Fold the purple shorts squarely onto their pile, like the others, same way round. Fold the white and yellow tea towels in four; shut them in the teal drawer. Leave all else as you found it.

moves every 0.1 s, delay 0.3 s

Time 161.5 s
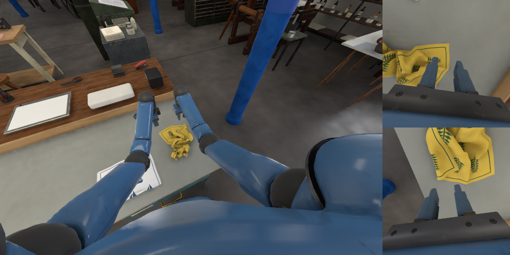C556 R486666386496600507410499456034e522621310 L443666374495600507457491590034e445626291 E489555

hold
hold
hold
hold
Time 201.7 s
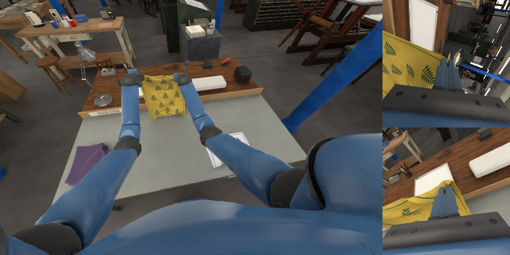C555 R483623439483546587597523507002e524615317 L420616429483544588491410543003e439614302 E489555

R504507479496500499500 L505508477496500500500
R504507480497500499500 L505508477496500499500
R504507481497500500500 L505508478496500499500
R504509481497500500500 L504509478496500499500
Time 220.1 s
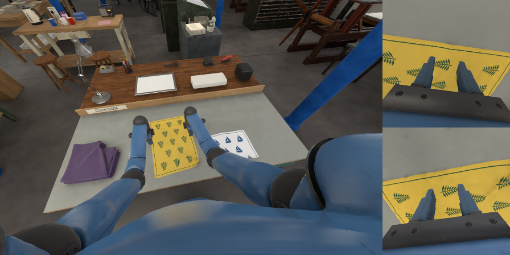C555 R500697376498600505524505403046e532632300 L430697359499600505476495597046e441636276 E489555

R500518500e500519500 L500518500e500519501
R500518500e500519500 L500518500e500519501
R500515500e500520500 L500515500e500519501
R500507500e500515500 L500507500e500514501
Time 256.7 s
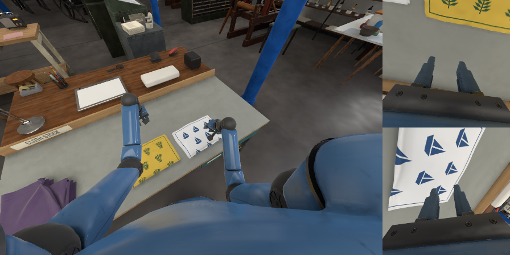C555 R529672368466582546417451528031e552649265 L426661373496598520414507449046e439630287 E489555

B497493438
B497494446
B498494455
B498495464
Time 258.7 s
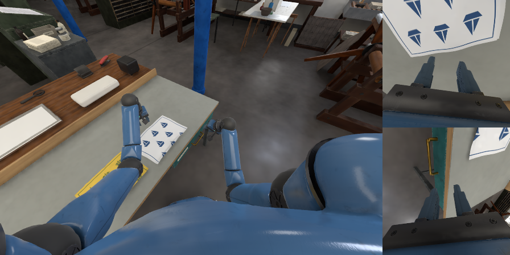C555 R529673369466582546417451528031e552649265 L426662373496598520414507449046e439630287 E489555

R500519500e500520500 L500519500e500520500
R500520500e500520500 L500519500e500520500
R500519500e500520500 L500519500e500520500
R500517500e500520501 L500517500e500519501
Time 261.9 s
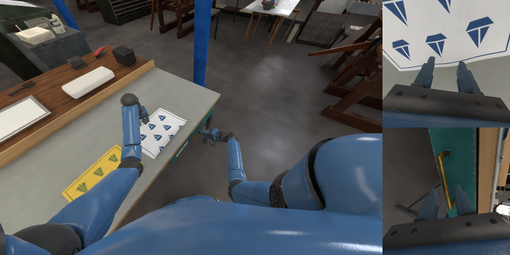C555 R524697373429552547457415529034e555648268 L426661373496598520414507449046e439630287 E489555

hold
R499501501
R497502502
R494504504
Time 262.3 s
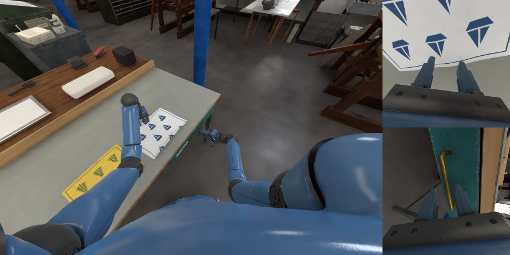C555 R523698373428550548459413528034e555648268 L426661373496598520414507449046e439630287 E489555

R491505505500499500500
R490506505
R491506506
R491506506
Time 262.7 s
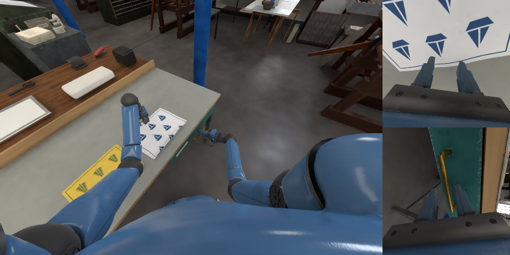C555 R522699374428550548458413528034e555648270 L426661373496598520414507449046e439630287 E489555

R491506506
R493504505
R496502502
hold
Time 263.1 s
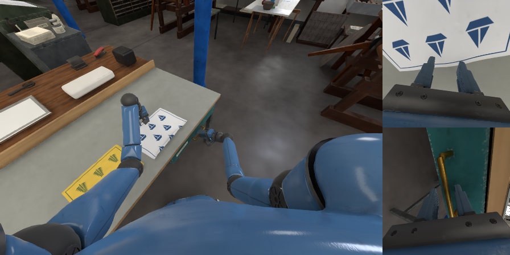C555 R517702377428550548458413528034e554647273 L426661373496598520414507449046e439630287 E489555

R500500500
hold
hold
R500499500500500500465
hold
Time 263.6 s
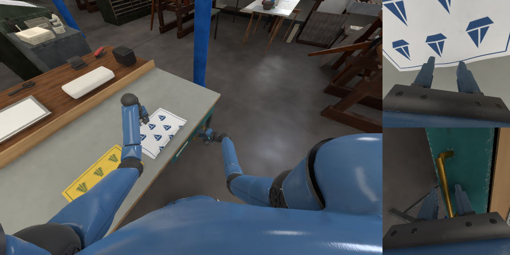C555 R516703378428550548458413527034e554646275 L426661373496598520414507449046e439630287 E489555

hold
hold
hold
hold
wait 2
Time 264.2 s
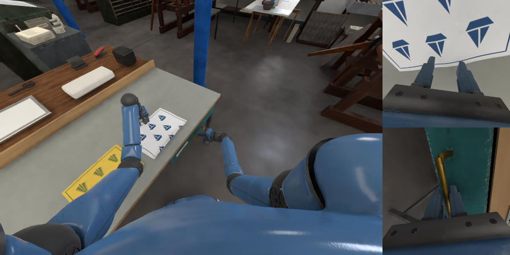C555 R515703379428550548458413527012e554646275 L426661373496598520414507449046e439630287 E489555

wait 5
R500502499
R501502498
R502502498
R504503497
R506503495
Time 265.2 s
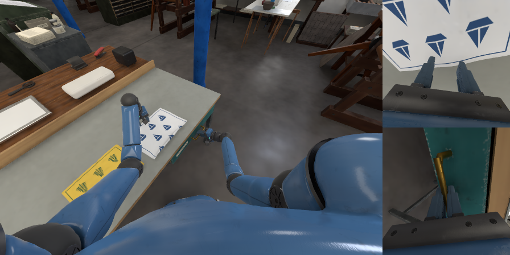C555 R516703379428550548458413528010e554647275 L426661373496598520414507449046e439630287 E489555

R507503494
R509503493
R510503492
R510503492
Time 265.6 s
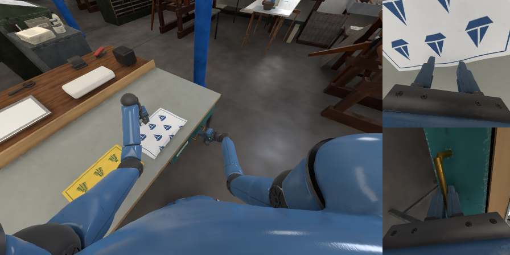C555 R516703378428550548459413527010e555647275 L426662373496598520414507449046e439630287 E489555

R510503492
R510504492
R509504493
R509504493
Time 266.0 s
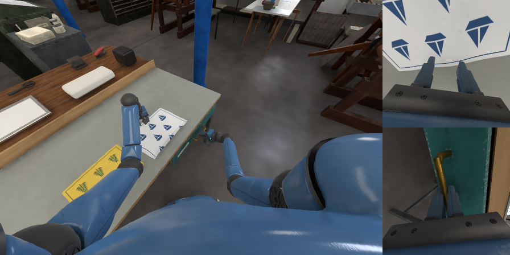C555 R518703377428550548459413527010e555647274 L426662373496598520414507449046e439630287 E489555

R510504492
R510504492
R510504492
R509504493
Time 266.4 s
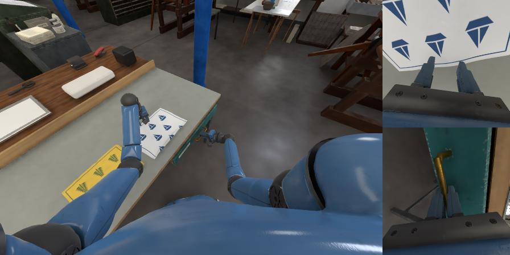C555 R520703376427549548459413527010e555647272 L426662373496598520414507449046e439630287 E489555

R508505493
R507505494
hold
hold
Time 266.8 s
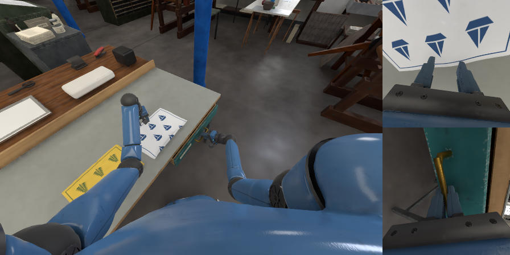C555 R522703374427549548459413527010e556647271 L426662373496598520414507449046e439630287 E489555

R506504494
R508504493
R510503492
R513502490
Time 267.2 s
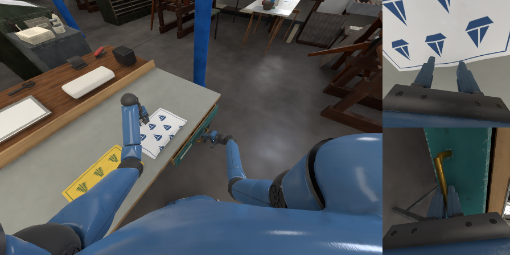C555 R523703374427549548459413527010e556648271 L426662373496598520414507449046e439630287 E489555

R516501488
R518500487
R519500486
R519500486
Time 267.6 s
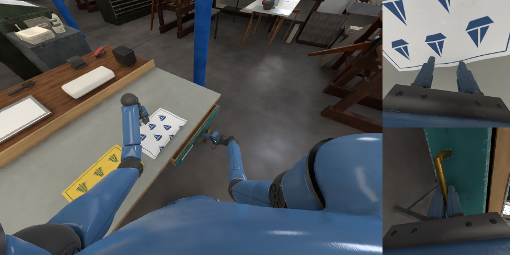C556 R526702372427549548459413527010e556648269 L426662373496598520414507449046e439630286 E489555

R519499486
R519499486
R519499487
R519499487
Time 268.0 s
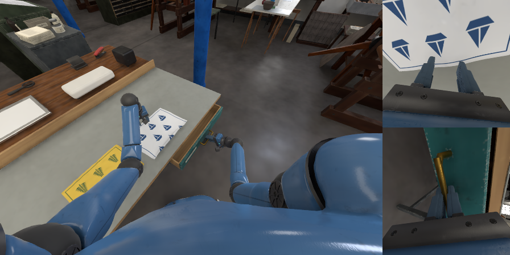C556 R532702367428550548459413527010e556648265 L426662373496598520414507449046e439630286 E489555

R519499487
R520499486
R520499486
R519499487
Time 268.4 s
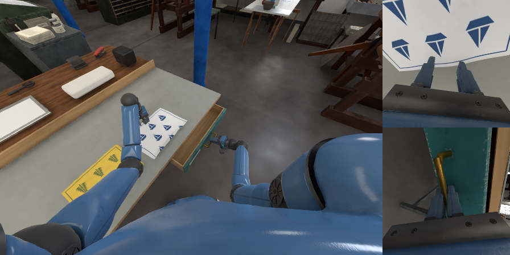C556 R539703363427550548458413528010e557649263 L426662373496598520414507449046e439630286 E489555

R519499487
R520498487
R520498487
R519498487
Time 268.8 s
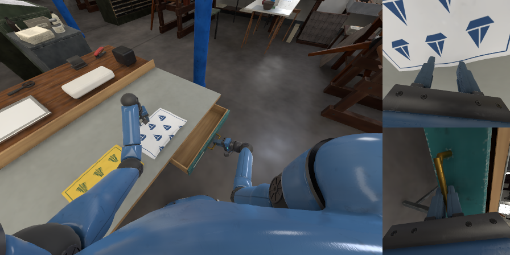C556 R545703359427550547458413528010e557649261 L426662373496598520414507449046e439630286 E489555

R520498487
R520498487
R520498487
R519498487
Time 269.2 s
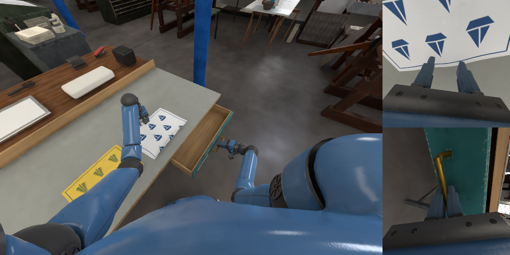C556 R551703354427550547458413528010e557649259 L426662373496598520414507449046e439630286 E489555

R520498487
R519498488
R517498489
R515498491
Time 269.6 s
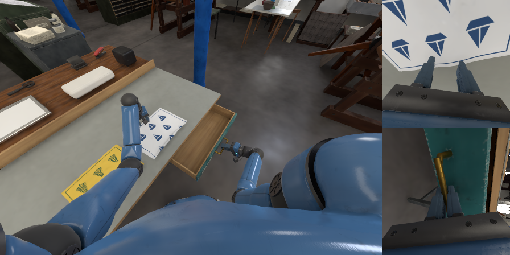C556 R557703350427550547458413528010e558649259 L426662373496598520414507449046e439630286 E489555

R512498493
R509498495
R507498496
hold
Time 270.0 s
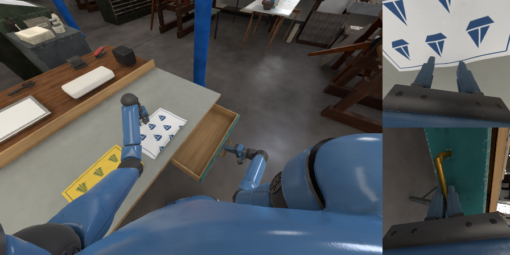C556 R563703347427550547458413528010e559649259 L426662373496598520414507449046e439630286 E489555

hold
R506498497
R507498496
hold
R508498495
R509498495
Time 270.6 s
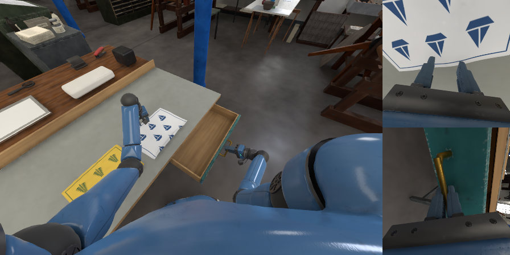C556 R563703346427550547458413528010e559649259 L426662373496598520414507449046e439630286 E489555

R510498494
R510498494
R511498494
R511498494
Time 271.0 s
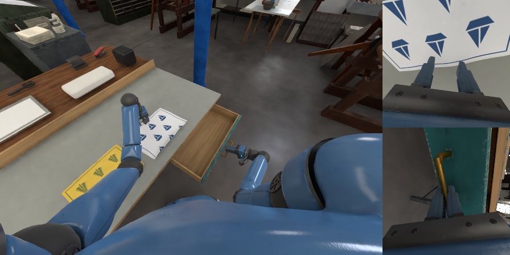C556 R565703346427550547458413528010e559649258 L426662373496598520414507449046e439630286 E489555

R510498494
R510498494
R510497494
R510497494
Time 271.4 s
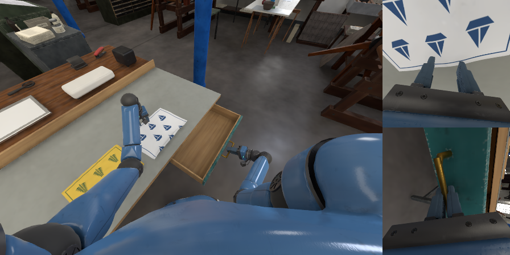C556 R567703344427550547458413528010e560649259 L426662373496598520414507449046e439630286 E489555

R510497494
R511497494
R511497494
R511497494
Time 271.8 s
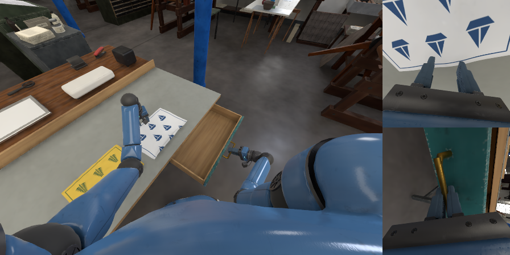C556 R569703343427550547458413528010e560649258 L426662373496598520414507449046e439630286 E489555

R511497494
R510497494
R510497494
R511497494
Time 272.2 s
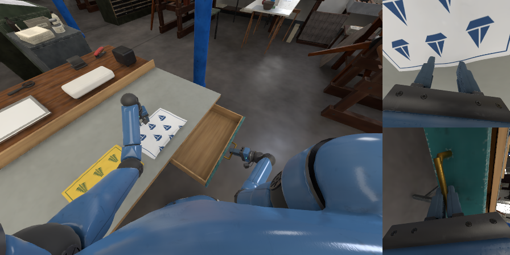C556 R571703341427550547458413528010e560649259 L426662373496598520414507449046e439630286 E489555

R511497494
R511497494
R511497494
R510497494
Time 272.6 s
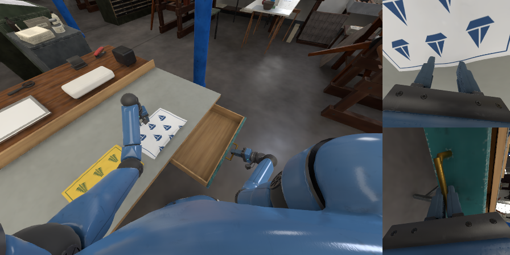C556 R573703340427550547458413528010e561649259 L426662373496598520414507449046e439630286 E489555

R510497494
R511497494
R511497494
R511497494
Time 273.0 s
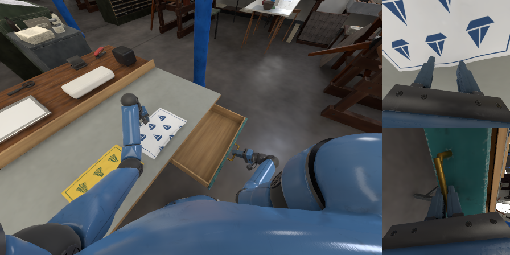C556 R575703338427550547458413528010e561649259 L426662373496598520414507449046e439630286 E489555

R511497494
R511497494
R510497495
R510497495
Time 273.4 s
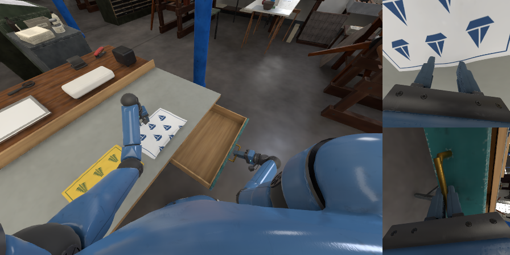C556 R577703337427550547458413528010e562649259 L426662373496598520414507449046e439630286 E489555

R511497494
R511497494
R511497494
R511497494
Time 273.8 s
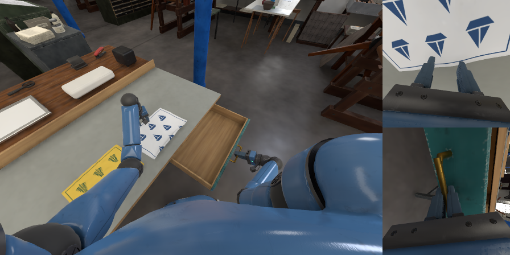C556 R579703336427550547458413528010e563649259 L426662373496598520414507449046e439630286 E489555

R511497494
R511497494
R511497494
R511497494
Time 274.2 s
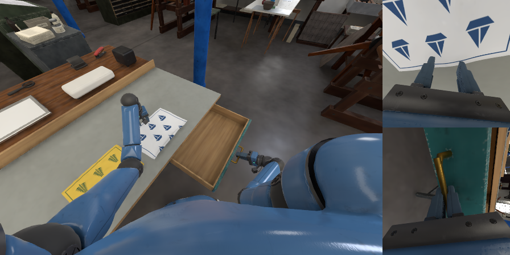C556 R581703334427550547458413528010e564649260 L426662373496598520414507449046e439630286 E489555

R511497494
R511497494
R511497494
R511497494
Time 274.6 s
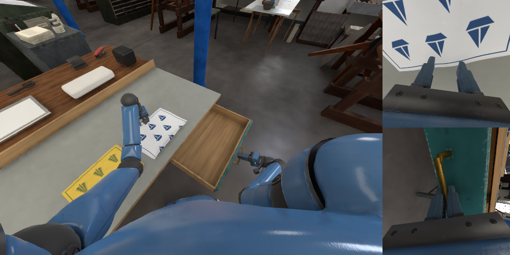C556 R583703333427550547458413528010e565648260 L426662373496598520414507449046e439630286 E489555

R511497494
R511496494
R511496494
R511496495
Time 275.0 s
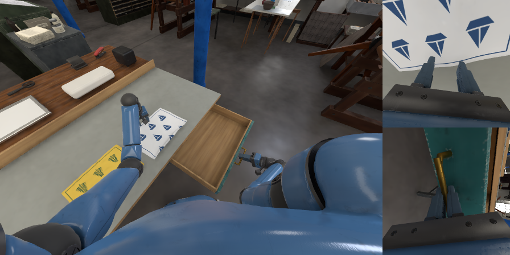C556 R585703332427550547458413528010e566648260 L426662373496598520414507449046e439630286 E489555

R511496495
R511496495
hold
R508497497
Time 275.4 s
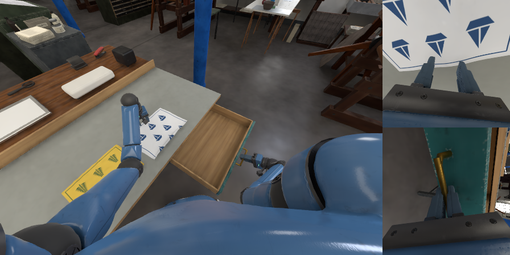C556 R587703330427550547458413528010e566648260 L426662373496598520414507449046e439630286 E489555

hold
hold
hold
R508496497
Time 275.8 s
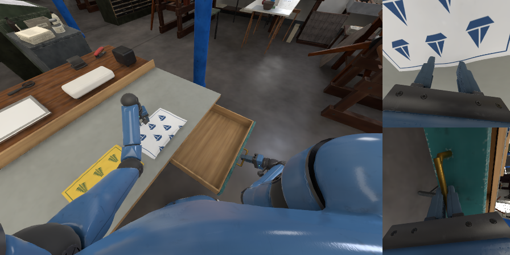C556 R588703330427550547458413528010e567648260 L426662373496598520414507449046e439630286 E489555

hold
R509496496
R510496495
R511496494
R512496494
R512496494
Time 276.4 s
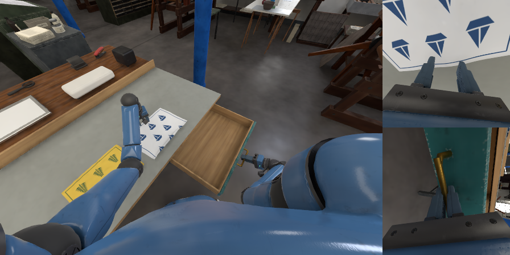C556 R588703329427550547458413528010e567648260 L426662373496598520414507449046e439630286 E489555

R512496494
R511496495
R511496495
R512496494
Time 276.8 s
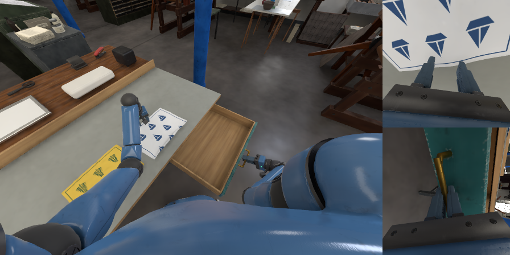C556 R591703328427550547458413528010e569648261 L426662373496598520414507449046e439630286 E489555

R512496494
R512496494
R512496494
R501499499500500500500
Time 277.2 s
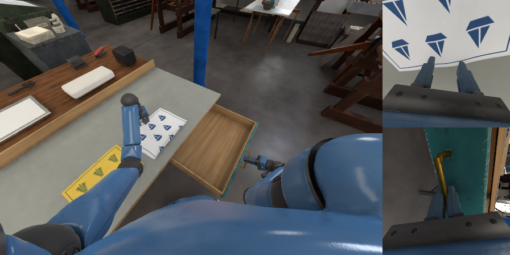C556 R593703327427550547458413528010e570647261 L426662373496598520414507449046e439630286 E489555

hold
hold
hold
hold
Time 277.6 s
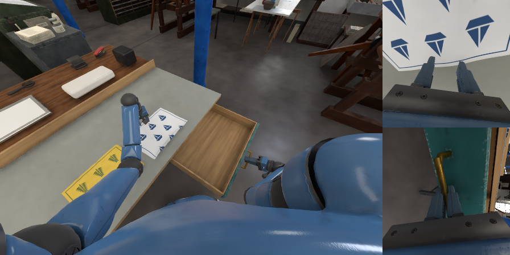C556 R593702326427550547458413528010e571647261 L426662373496598520414507449046e440630286 E489555

hold
R500500499500500500500
hold
hold
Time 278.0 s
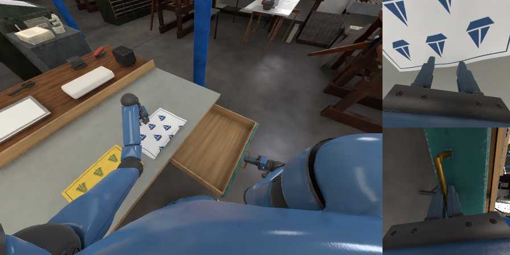C556 R593702327427550547459413527010e570647261 L426662373496598520414507449046e439630286 E489555

hold
hold
R500500500
hold
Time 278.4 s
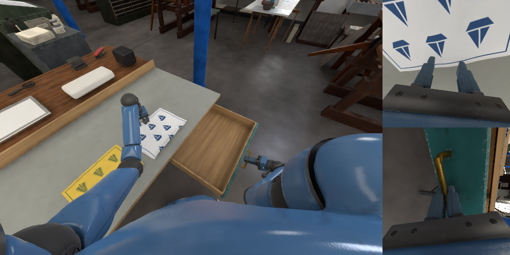C555 R592703327427550547459413527010e570647262 L426661373496598520414507449046e439630287 E489555

hold
hold
R499500500500500500529
hold
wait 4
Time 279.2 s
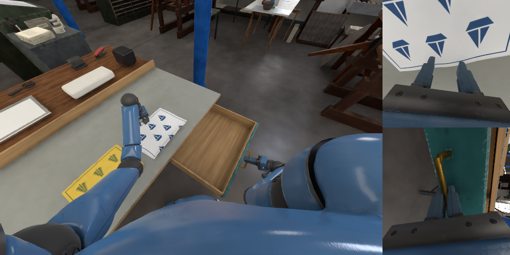C555 R593702327427550547459413528010e570647261 L426661373496598520414507449046e439630287 E489555

R501499500
hold
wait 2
R502499498
R504499496
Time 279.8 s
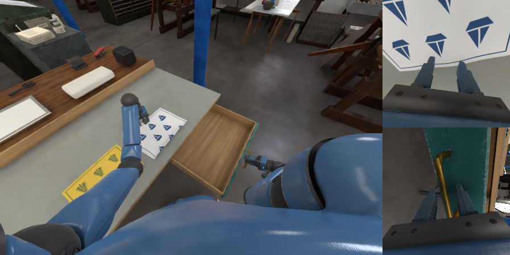C555 R592702327427550547459413528039e570647261 L426661373496598520414507449046e439630287 E489555

R507498495
R509496493
R512494491
R514492491500500500503
R511490494
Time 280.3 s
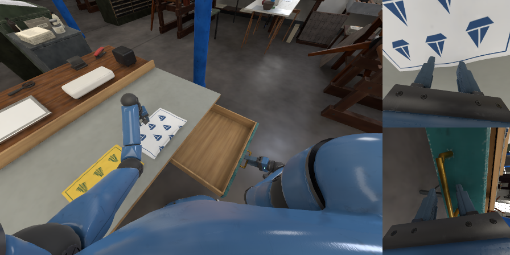C555 R594702326427550547459413528039e571647261 L426661373496598520414507449046e439630287 E489555

R507489496501500498500
R504487499502499494500
R503485502504498490504
R502482504505497488500
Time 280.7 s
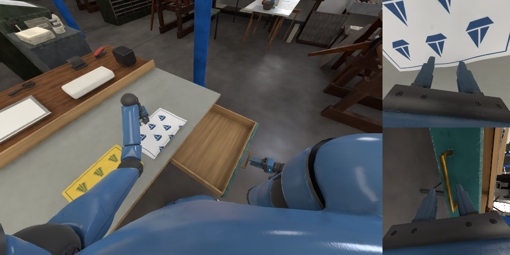C555 R600699322427550547459413527039e573647261 L426661373496598520414507449046e439630287 E489555

R502479506505498488500
R503477507505498488500
R503476508505498488500
R504477509505498488500
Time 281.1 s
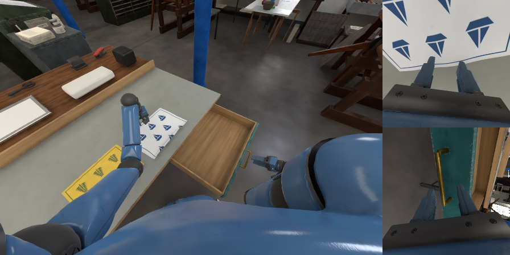C555 R601692323433557548446418522043e569648260 L426661373496598520414507449046e439630287 E489555

R504478509504497488503
R504481510504497488500
R503485510505497488500
R500489511503495489500
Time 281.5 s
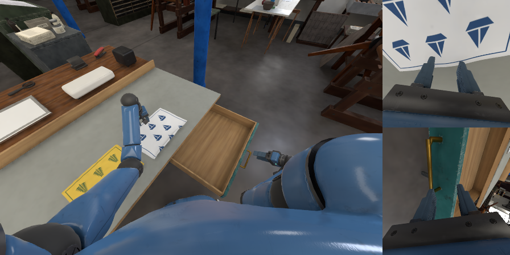C555 R603682326443565551431429514043e566648259 L426661373496598520414507449046e439630287 E489555

R496491513501494489500
R491492516501493489500
R485492519500493489500
R479492522500493489500
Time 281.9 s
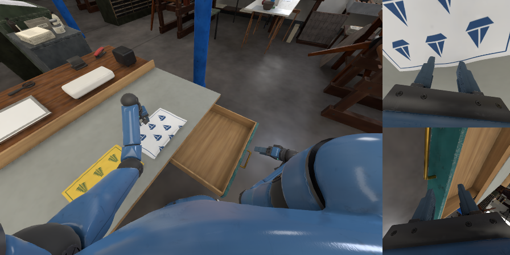C555 R604675331453572551419442506046e565648259 L426661373496598520414507449046e439630287 E489555

R475493524501493489500
R471494525501493489500
R469494526500493489500
R466494526500493489500
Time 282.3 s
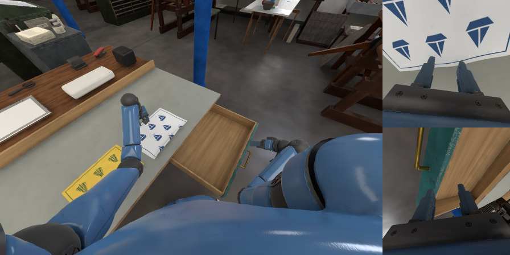C555 R597671339461579547410457497046e563649261 L426661373496598520414507449046e439630287 E489555

R465495525501493489500
R464495523501493490500
R463495522501493490500
R464496519501493489500
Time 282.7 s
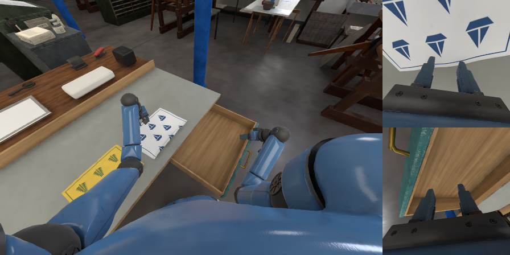C555 R586669349469584544405472488046e560649263 L426661373496598520414507449046e439630287 E489555

R465497516500493489500
R466497512499492491500 L499500500499498500500
R466497509499492493500 L499500500498496499500
R465497506498493495500 L500500500498495499500
